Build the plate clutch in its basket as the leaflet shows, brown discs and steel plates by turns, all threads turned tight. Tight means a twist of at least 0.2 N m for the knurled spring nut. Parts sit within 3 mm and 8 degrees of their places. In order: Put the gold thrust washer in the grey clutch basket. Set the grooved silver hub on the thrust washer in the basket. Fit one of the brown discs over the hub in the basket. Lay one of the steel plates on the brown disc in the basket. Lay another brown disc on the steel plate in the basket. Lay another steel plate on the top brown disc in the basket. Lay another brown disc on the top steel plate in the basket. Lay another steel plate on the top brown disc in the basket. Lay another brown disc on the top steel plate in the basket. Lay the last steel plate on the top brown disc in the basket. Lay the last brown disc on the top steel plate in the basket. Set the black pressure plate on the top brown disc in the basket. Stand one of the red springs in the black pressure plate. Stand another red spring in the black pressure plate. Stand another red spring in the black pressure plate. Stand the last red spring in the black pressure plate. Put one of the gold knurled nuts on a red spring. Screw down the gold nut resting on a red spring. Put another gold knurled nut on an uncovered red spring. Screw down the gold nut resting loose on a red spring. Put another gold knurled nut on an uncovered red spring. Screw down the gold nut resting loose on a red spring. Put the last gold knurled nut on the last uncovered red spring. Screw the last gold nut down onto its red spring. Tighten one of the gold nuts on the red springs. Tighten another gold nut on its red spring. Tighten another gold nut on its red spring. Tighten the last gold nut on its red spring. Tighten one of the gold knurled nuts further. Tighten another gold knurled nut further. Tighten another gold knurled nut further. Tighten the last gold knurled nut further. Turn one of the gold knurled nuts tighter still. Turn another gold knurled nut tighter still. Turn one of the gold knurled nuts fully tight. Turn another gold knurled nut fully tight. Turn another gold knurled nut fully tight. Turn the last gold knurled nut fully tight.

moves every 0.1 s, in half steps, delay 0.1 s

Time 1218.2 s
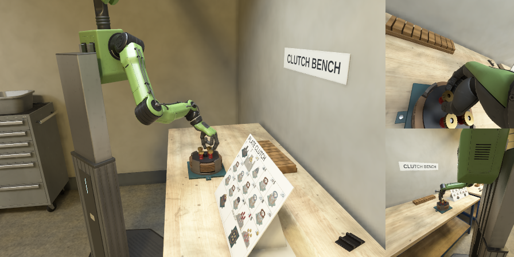C519 R514636572497600501593503463026t515526624i523567625m506567625r490541564e453572520

R498500500500482498500i500501500
hold
Rm500501500
R500500500500500500500
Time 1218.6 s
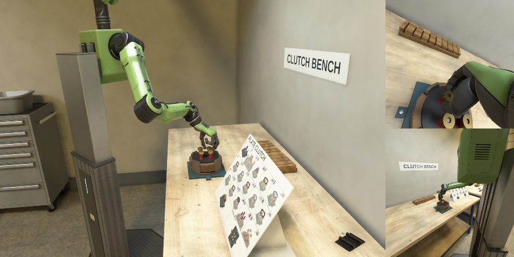C519 R514636572498600501596502473027t515526624i523568625m506568625r490540566e453569516

hold
Rt500504500i500497500m500496500
Rt500505500i500496500
Rt500505500i500496500m500495500
Rt500499500i500498500m500496500
Rt501510497i500496499m500496498r500500499
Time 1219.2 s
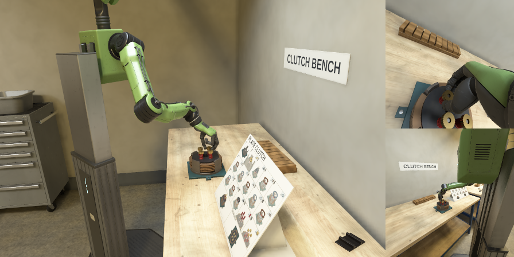C519 R514636572498600501596502473021t515528625i524565625m506564626r490540566e453569516

Rt502521493i499491497m500492496r500500497
Rt503529489i498487496m499488494
Ri498488496r500500497
Ri498487496m499487495r500500497
hold
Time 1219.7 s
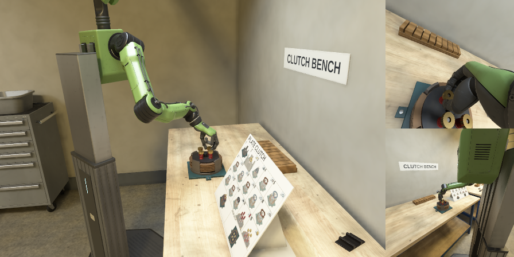C519 R514636572498600501596502473017t515531624i524564625m506563625r490540562e453569516

Rr500500497
Rt504530487i498485494m500485493
R493500506t504532485i497484494r500501497
R487500507500500502500t504533485m500484492
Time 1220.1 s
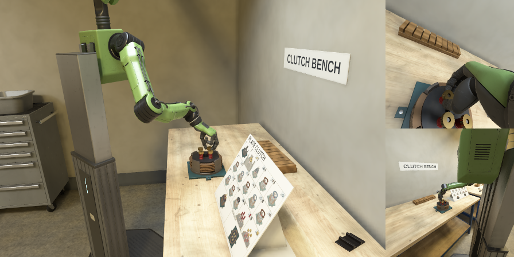C519 R514636572498600501596502473017t515532624i524563625m506563625r490540559e453569516

Ri497483494m499483492r500501498
Ri497481493r500501499
Rm499481491r500501499
hold
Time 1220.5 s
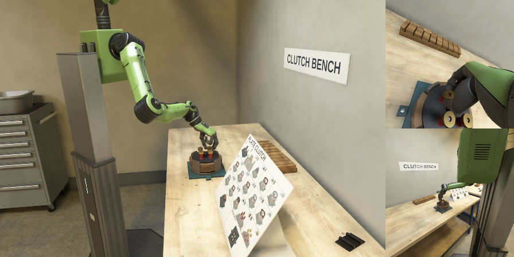C519 R513636573497600501596503473016t514533623i524565625m505564625r490542557e452570517

hold
R493500504500508502500
R494500501500516502500
R492500502502518501500
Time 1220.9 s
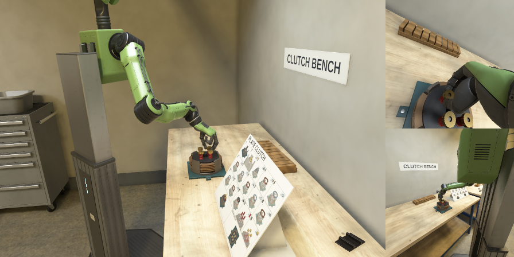C519 R513636573497600501595503470016t514533623i523565625m505564625r490542556e452570517

R491500504500516502500
R491500504500510502500
hold
hold
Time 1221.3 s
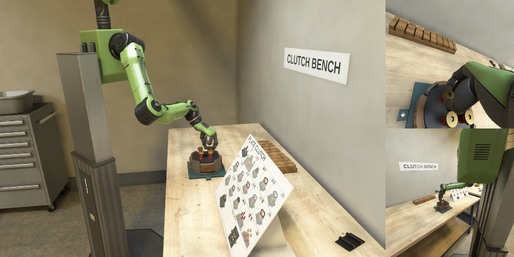C519 R513636573496600502592504462016t513533623i524565625m504564625r490542556e452572519

R492500502500508502500
R494500501500516502500t507530486r500501499
R492500502500518502500
R492500502500516502500
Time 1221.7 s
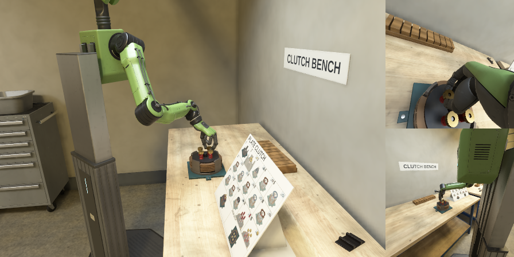C519 R513636573496600502589504456016t513533623i524565625m504564625r490543556e452573520

R492500502500510502500
hold
hold
R492500502500508502500
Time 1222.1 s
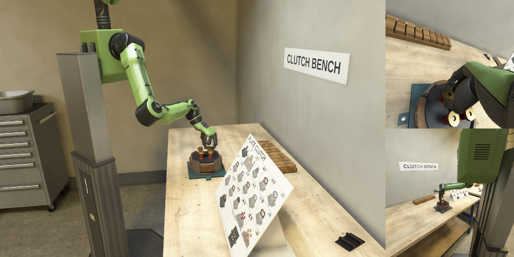C519 R513636573496600503587505451016t513533623i524565625m504563625r490543555e452574522

R492500502500516502500t507530486i497479492
R490500502500520502500
R489500505500516502500
R491500504500510502500
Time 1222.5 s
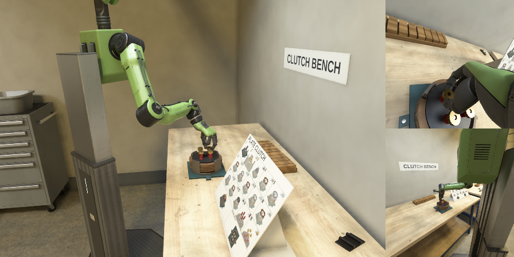C519 R513636573496600504582506443015t514534623i526565625m504563624r490543555e452576524

hold
Rt508530487i494479492
hold
hold
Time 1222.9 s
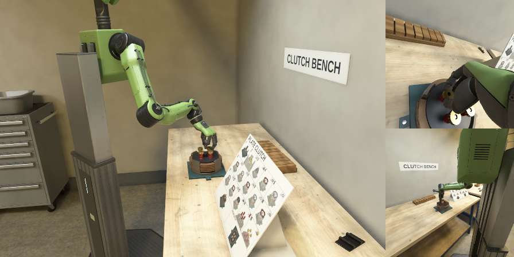C519 R513636573495600504580506441015t514534623i526565625m504563624r490543555e452577525

R493500504500508502500i494477491
R492500502500516502500
R490500502500520502500
R489500507502516501500i497477491m501485493
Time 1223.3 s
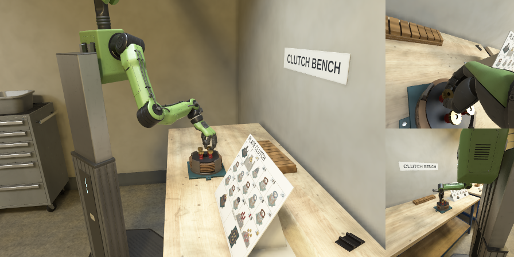C519 R513636572495600504576506436016t514533624i522566625m505562624r490543555e453577526

R489500507500510502500
hold
hold
hold
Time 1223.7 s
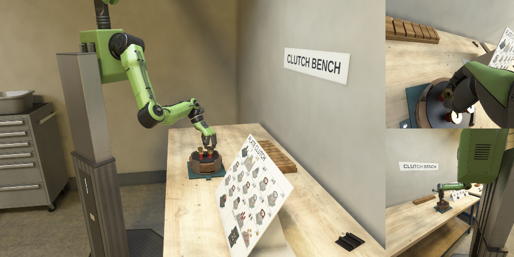C519 R513636572495600504573506432016t515534624i522567626m506562624r490543555e453578528

R497498503500500500500
hold
hold
hold
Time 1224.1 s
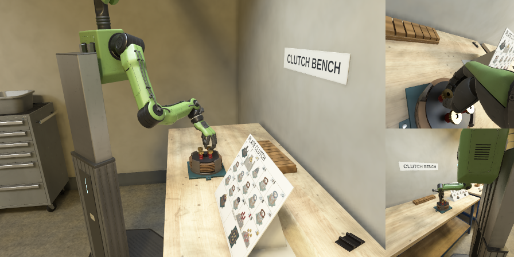C519 R513636572495600504573506432016t515533624i521567625m506562624r490543555e453578527

hold
R498498500500500500500
hold
Rm499487494
